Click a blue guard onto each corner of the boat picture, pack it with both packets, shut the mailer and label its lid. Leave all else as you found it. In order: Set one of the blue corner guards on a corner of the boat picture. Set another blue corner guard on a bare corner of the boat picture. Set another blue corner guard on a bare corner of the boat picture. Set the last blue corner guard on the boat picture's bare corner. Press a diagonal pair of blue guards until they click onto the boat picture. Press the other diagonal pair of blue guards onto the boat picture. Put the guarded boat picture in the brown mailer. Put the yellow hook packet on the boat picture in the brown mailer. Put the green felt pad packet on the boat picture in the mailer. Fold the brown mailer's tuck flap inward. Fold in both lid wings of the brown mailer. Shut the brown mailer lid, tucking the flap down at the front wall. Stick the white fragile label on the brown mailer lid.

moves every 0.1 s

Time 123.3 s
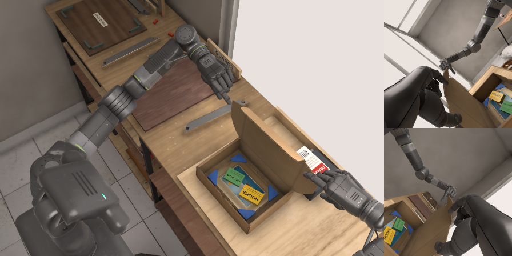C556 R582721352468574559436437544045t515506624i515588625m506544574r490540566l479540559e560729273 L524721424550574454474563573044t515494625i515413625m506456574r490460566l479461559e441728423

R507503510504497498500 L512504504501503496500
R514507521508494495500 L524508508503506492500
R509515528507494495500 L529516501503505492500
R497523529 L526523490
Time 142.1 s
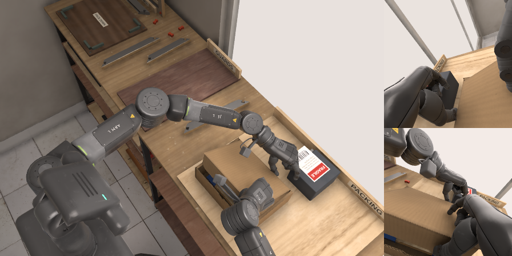C556 R543754362489593536581487558050t515499624i515584625m507544569r490541561l478540555e558735261 L576767382522594473412531536029t514483624i515423626m506457574r490460566l479461559e470711407

R499515498508502495500t501504500i500501500m500500501r500500501l501499501e495512486
R497517495509504496500m500500502r500500502l501500502
R495515493508505499500t500504501m500500501r500500501l500500501
R491510490504505504500t500501500i499499500m500500499r500500499l500500499
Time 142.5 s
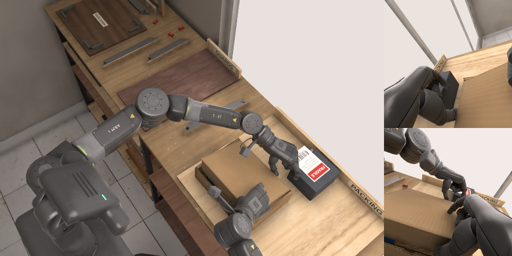C556 R542759361495588547582477553053t514497624i516587625m506544570r490541563l479540557e556740255 L576767382522594473412531536029t515484625i515423626m506457574r490460566l479461559e470711407

R488506487500505507500t501499500i499498500
R485503485498505509500t501500500i498497500l500500499 Lt503504500
R485505486497505510500t501498500i499497500 Lt500501500
R487507488495505513500t500497500i499498500 Lt497498500
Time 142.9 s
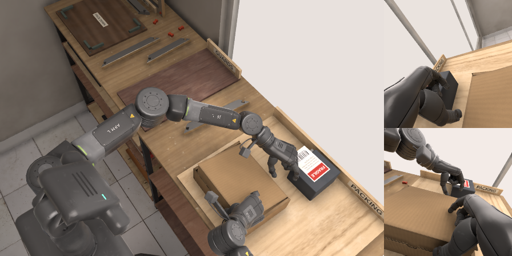C556 R537761357490588547586484548056t514496624i515590625m506544569r490541561l478539555e555743253 L575768382522594472412531536033t519487625i515423626m506457574r490460566l479461559e470711408

R490510490495505514500t500499500 Lt496497500
R493513492496505511500t500502500
R495514494498504507500t500504500i499497500
R496509496t500504500
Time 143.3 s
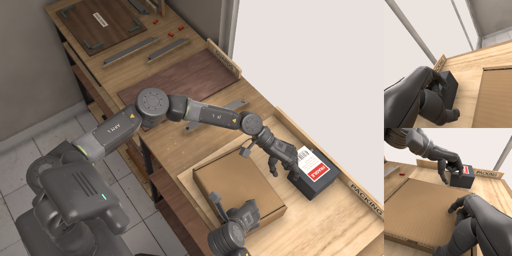C556 R534765353479587544591500542056t515496624i515590625m506544569r490541561l478540555e554745252 L576768382522594472412531535030t515485625i515423626m506457574r490460566l479461559e470711408

Lt500499500
Ri498495501
hold
Ri497494501 L499499500
R498495498i497493500 L501491502
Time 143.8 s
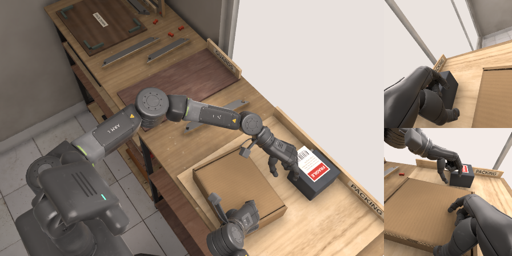C556 R533765352480587545591500542054t515499624i516591625m506544569r490541561l478540555e554745251 L575768382522594472412531535029t515484625i515423626m506457574r490460566l479461559e470711407

R496484497i497493500e506490505 L505480504t500499500i500502500
R497477497499499500500e508486506 L507474505502501498500t500495500i500506500
R500477497499496497500t500501500i501507500m500500503r500500502l500500502 L505476506504502495500
R506483496497492493500t500502501m500500504 L505484511506503491500t500498499i500502499
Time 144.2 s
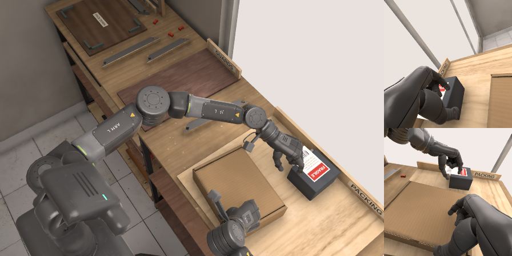C556 R533758351479588543590500544051t515499624i513586625m506543570r490541562l478540556e556741253 L578760384524594475413532537024t515480625i515427626m506457574r490460566l479461559e471707407

R510488495496489489500m500500504r500499503l501499502 L506490515508505487500t500487497i501513497m500500498r500500499l500500499
R513492495496488488500i501503500r500500502l500500502 L507496517510506486500t500498500i500501500m500499500r499500500l501500500
R514495495497488488500r500500502 L507498516510506486500m500500501
R513496495497488489500m500500501r500500502l500500502 L507498516510506486500m500500501r500500501l500500501
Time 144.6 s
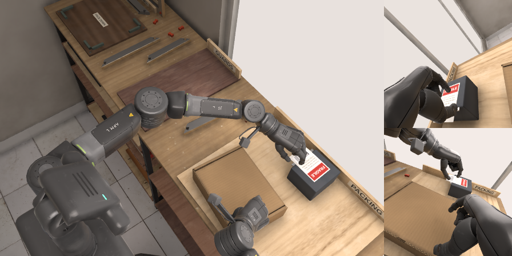C556 R539755349487592536581489558053t515501625i515593625m506543573r490541565l478539558e558735248 L582757391540590484423542548017t515476624i516431625m506456574r490460566l479461559e470712408

R512496495496488489500 L507499516510505486500
R512495495496488488500 L506499516510505486500
R511496495497488488500 L506499515509506486500
R511496495497488488500 L507499516509506486500
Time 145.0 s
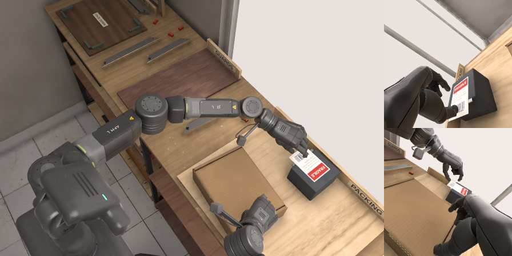C556 R544754347497595530567480571053t515501625i515593625m506543574r491540566l478539560e558731243 L586756398556583492437548560020t515477625i515429626m506456574r490460566l478461560e470719407

R512496495497488489500 L507499516510506486500
R512496495497489489500 L504499511508504490500
R512496494497489489500 L501499505
R511496494496488488500
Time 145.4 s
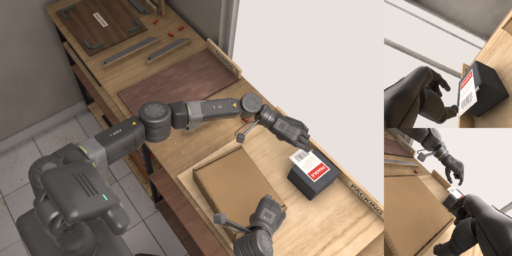C556 R550753344508596526551474582053t515501625i515593625m506543574r491540566l478539560e557727237 L589756403566575497447550569020t515478625i515429626m506456574r490460566l478461560e472723403

R511496495496488488500
R512496495497488489500
R512496495497488489500
R512496495497489488500
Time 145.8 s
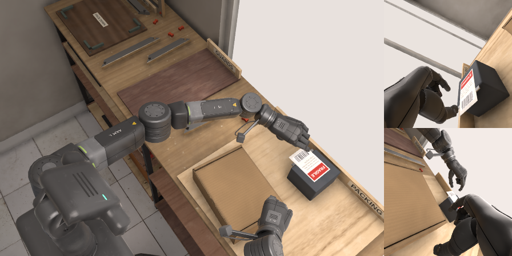C556 R556751342520595523531471591053t515501625i515593625m506543574r491540566l478539560e557724232 L589756403566575497447550569020t515478625i515429626m506456574r490460566l478461560e472723403

R511496495496489488500
R511497495496488489500e498489490
R512496494497488489500
R512496494497488489500
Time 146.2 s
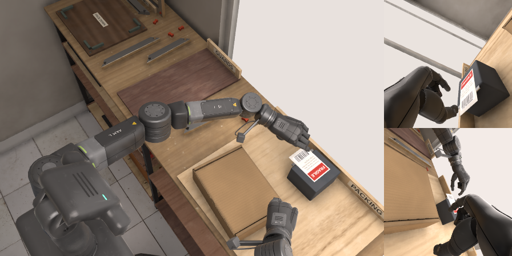C556 R562750340531592523511473596053t515501625i515593625m506543574r491540566l478539560e556720228 L589756403566575497447550569020t515478625i515429626m506456574r490460566l478461560e472723403

R511496494497488488500
R512497495496488488500
R512497495496489489500
R508497496498492492500
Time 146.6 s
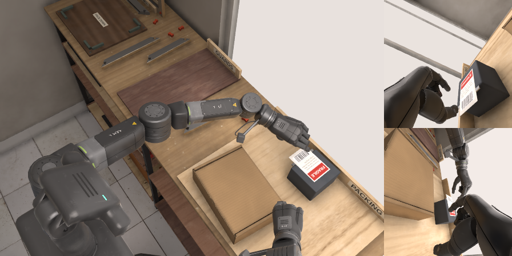C556 R568749338542588524491478597053t515501625i515593625m506543574r491540566l478539560e554717225 L589756403566575497447550569020t515478625i515429626m506456574r490460566l478461560e472723403

hold
hold
hold
L497512500
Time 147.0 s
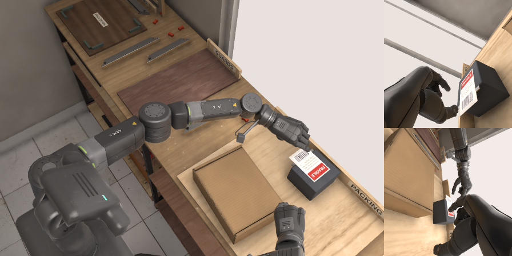C556 R569749337544586525487478597053t515501625i515593625m506543574r491540566l478539560e554717224 L589756403566575497447550569020t515478625i515429626m506456574r490460566l478461560e472723403

L497524500499499500500
L498525499
L500515497
L500506497
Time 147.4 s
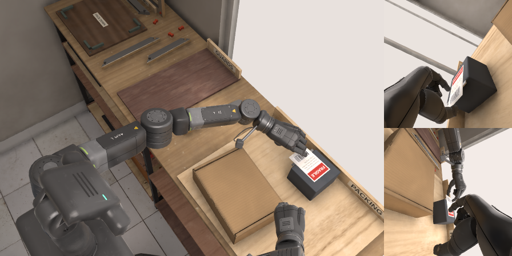C556 R569749337544586525487478597053t515501625i515593625m506543574r491540566l478539560e554717224 L589765402566575496446550568020t515478625i515429626m506456574r490460566l478461560e473727400

hold
hold
Lt500495500i500503500
Lt500493500i500505500
Lt500493500i500505500
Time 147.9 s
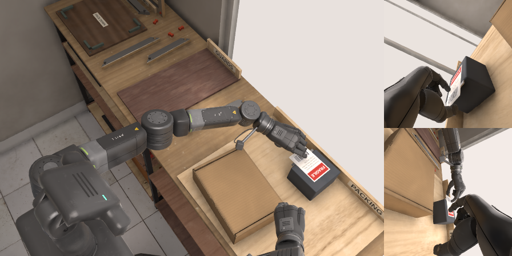C556 R569749337544586525487478597053t515501625i515593625m506543574r491540566l478539560e554717224 L589766402566575497446550568015t515474625i516431626m506457574r490460566l478461560e473728400

Lt500494500i500506500
Lt500495500i500506500
Lt500495500i500506500
Lt499495500i500506500
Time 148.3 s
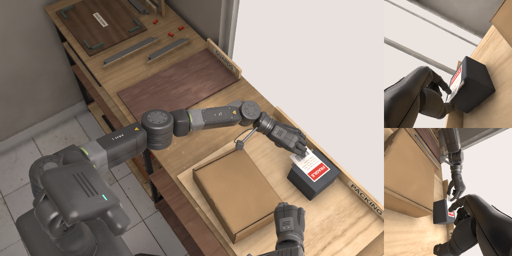C556 R569749337544586525487478597053t515501625i515593625m506543574r491540566l478539560e554717224 L589766402566575497446550568005t515467625i516438626m506457574r490460566l478461560e473728400

Lt499495500i500506500
Lt500495500i501506500
Lt500494499i500501499
Lt500493499
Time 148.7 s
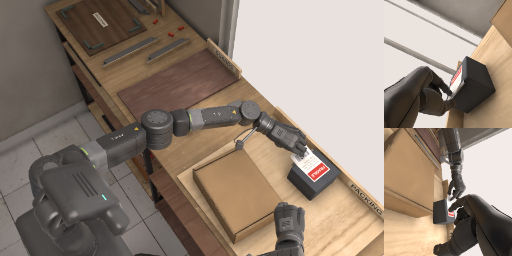C556 R569749337544586525487478597053t515501625i515593625m506543574r491540566l478539560e554717224 L589765402566575497446550568000t515464625i516441627m506457574r490460566l478461560e473728400

Lt501493498i501509498r500500499l500500499
Lt501490497i502515496m500500497r500500497l501500497
Lt502487495i503520493
Lm500500497r500500497
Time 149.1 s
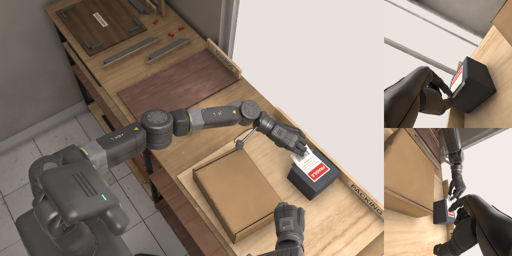C556 R569749337544586525487478597053t515501625i515593625m506543574r491540566l478539560e554717224 L589765402566575496447551568000t514460624i516443626m506456572r490460564l479461558e473727400

Lm500500497r500500497l501500497
Li503516494m500500497r500500497
Lm500500497r500500497
Lm500500497r500500497l500500498
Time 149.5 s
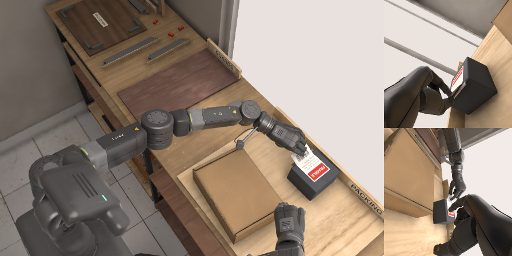C556 R569749337544586525487478597053t515501625i515593625m506543574r491540566l478539560e554717224 L589765402567575496447551568000t515458623i516444626m506456569r490460561l479461555e474727400

Lm500500497l500500498
L497500501m500500497r500499497l500499498
L496494502
L495487504m500500497l500499499
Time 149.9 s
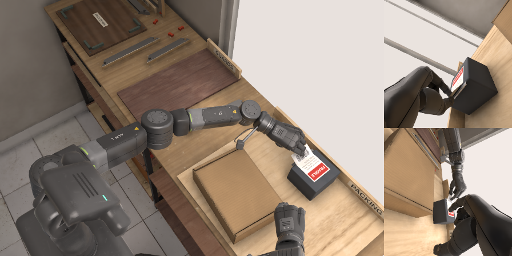C556 R569749337544586525487478597053t515501625i515593625m506543574r491540566l478539560e554717224 L589764401566575496447551568000t515458623i516444626m506456565r491460558l479460552e473727401

L494479506i503517494m500499498r499499499l500499499
L494472505t502493497i502512495m500499498
L497465502t502497499i501507497r500499499l500499499
L497461501t501498499i500505498r500498500l500499500
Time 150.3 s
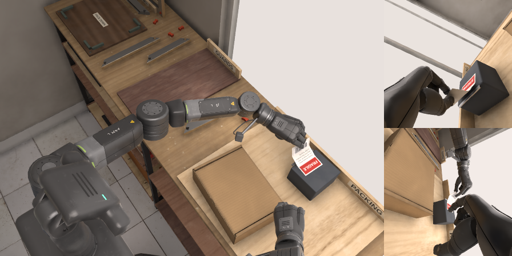C556 R569749337544586525487478597053t515501625i515593625m506543574r491540566l478539560e554717224 L588754404566575497446550568000t515458623i517448625m506455563r490459557l478459551e470721405

L497458500i500504498m500500501
L491462497500501500500m500500502r500499501l500500501
L483470491500502500500t502497499
L472481485500502499500
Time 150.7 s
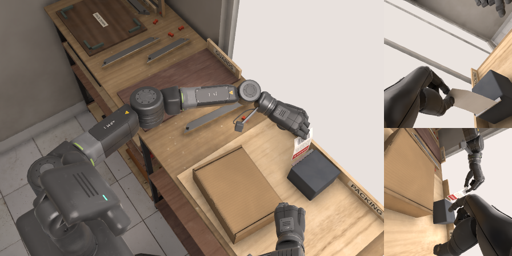C556 R569749337544586525487478597053t515501625i515593625m506543574r491540566l478539560e554717224 L585739402566575496447550569000t515459623i517447625m507455564r490457557l478459552e466713411

L462491478500503499500
L456497473500504500500
L454499470499505500500t502495499i501506498
L454498469499505500500t502494498i501507498m500500499r500500499
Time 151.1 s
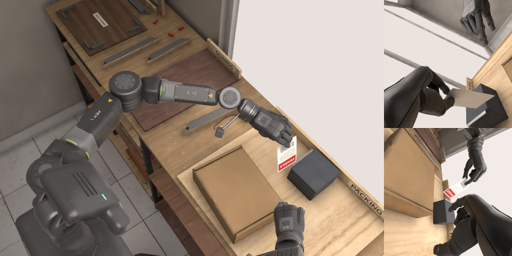C556 R569749337544586525487478597053t515501625i515593625m506543574r491540566l478539560e554717224 L568737392566575493450550571000t515459623i517447625m507455565r490457558l478459552e449709422

L455499470500504500500t502492498i501508497l500500499
L454499470500504500500t502491497i502510496
L454499471500504501500t502490497i502511496m500500499r499499499
L454498471500505501500t502489496i502512495
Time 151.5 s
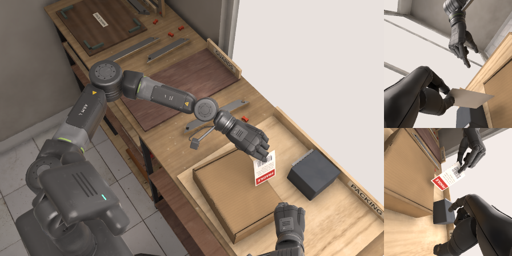C556 R569749337544586525487478597053t515501625i515593625m506543574r491540566l478539560e554717224 L550737379566575490454550573000t515458623i517448625m507455564r490457557l478459551e436704427

L455498471500505500500
L465499477
L481499488t503491497i502510496
Lt502493498i501508497
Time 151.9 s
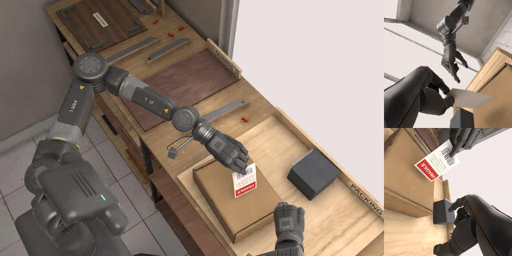C556 R569749337544586525487478597053t515501625i515593625m506543574r491540566l478539560e554717224 L536737370565575488457550575000t515458623i517448625m507455563r489457556l478459551e427699429

Lt502497499i501504499
Lm500500501r500501500
Lr500501501l501500501
hold
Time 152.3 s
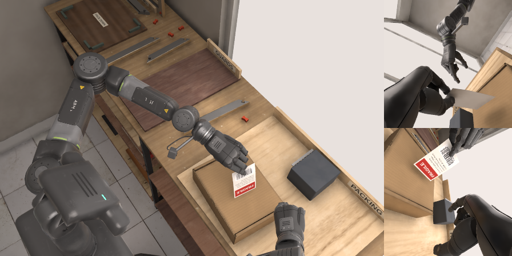C556 R569749337544586525487478597053t515501625i515593625m506543574r491540566l478539560e554717224 L536737370565575487457550575000t516459624i517448625m507455564r490458557l478459551e427699429

L502504495499499501500
L508513486499496502500
L506519489499495502500
L497519504
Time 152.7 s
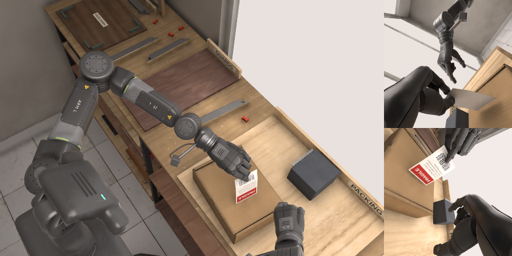C556 R569749337544586525487478597053t515501625i515593625m506543574r491540566l478539560e554717224 L539742367564576489453550573000t516459624i517448625m507455564r490458557l478459552e432696427

L489519519500498500500
L485521525
L485525522m500501501
L488529518
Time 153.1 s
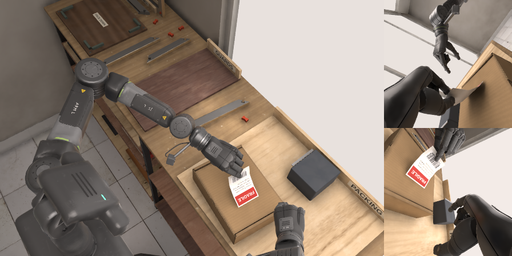C556 R569749337544586525487478597053t515501625i515593625m506543574r491540566l478539560e554717224 L534751375564576490452550572000t516459624i517448625m507455564r490458557l478459552e424707430

L492529512
L496525507r500500501
L499517501503500502500t501498499i500502499
L501507497508500505500t500499500i500500501r500500499
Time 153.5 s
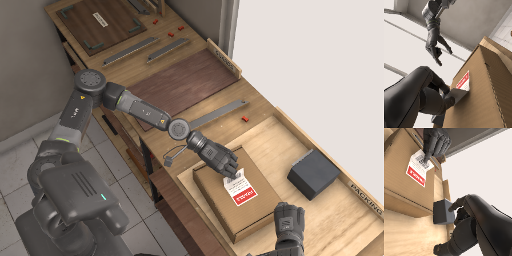C556 R569749337544586525487478597053t515501625i515593625m506543574r491540566l478539560e554717224 L532761379563577491451549572000t516459623i517447625m507456565r490458558l478459552e421716430

L502501494513501507500t500502500i500499500r500500499
L502501494515500509500t501503501i500499500
L502501495515500509500t501503501i500502499
L502502495515500509500t502502501i500499499
